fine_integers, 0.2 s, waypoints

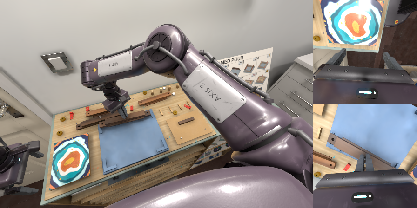R 518 -2 92, -22 -13 -97, -50 86 0, 5. L 365 335 127, 0 -1 -100, -100 0 0, 110. Base. Camera 127 -23 632, 58 -22 -78, -35 -94 0
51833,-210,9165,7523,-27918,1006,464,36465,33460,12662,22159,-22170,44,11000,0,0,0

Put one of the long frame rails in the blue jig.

51882,-333,9187,7513,-27900,1021,0,36485,33462,12643,22156,-22168,44,11000,7,-8,-3
